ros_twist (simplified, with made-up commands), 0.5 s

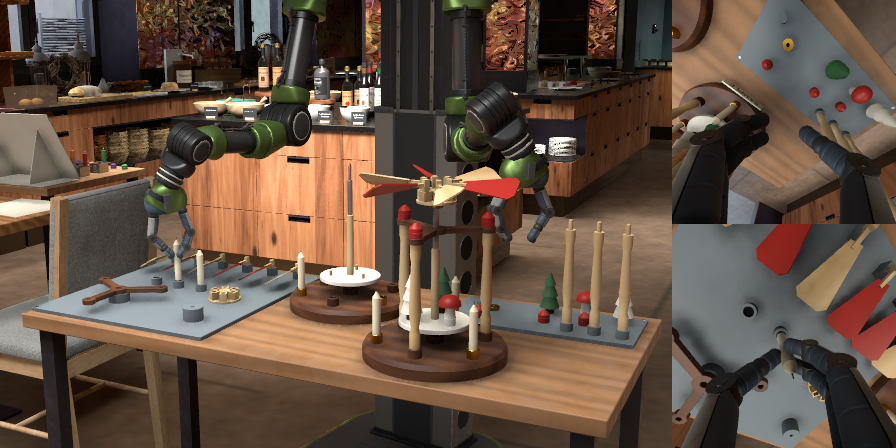R 563 -216 83, -10 7 -99, -80 58 13, 1, tips 0 -10 145, 12 8 146, -12 8 146. L 367 495 175, 14 1 -99, -68 72 -9, 32, tips 0 25 145, 12 -24 146, -12 -24 146. Base. Camera 1865 1200 539, -78 -59 -21, -60 80 -1

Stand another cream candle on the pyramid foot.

right_twist: {linear: {x: -0.007, y: 0.138, z: 0.174}, angular: {x: -0.03, y: -0.03, z: 0.09}}
right_gripper: {position: 0.000}
right_thumb: {thumb_x: 0.000, thumb_y: 0.000, thumb_z: 0.000}
right_index: {index_x: 0.000, index_y: 0.000, index_z: 0.000}
right_middle: {middle_x: 0.000, middle_y: 0.000, middle_z: 0.000}
left_twist: {linear: {x: 0.000, y: 0.000, z: 0.000}, angular: {x: 0.00, y: 0.00, z: 0.00}}
left_gripper: {position: 0.032}
left_thumb: {thumb_x: 0.000, thumb_y: 0.000, thumb_z: 0.000}
left_index: {index_x: 0.000, index_y: 0.000, index_z: 0.000}
left_middle: {middle_x: 0.000, middle_y: 0.000, middle_z: 0.000}
cmd_vel: {linear: {x: 0.000, y: 0.000}, angular: {z: 0.000}}
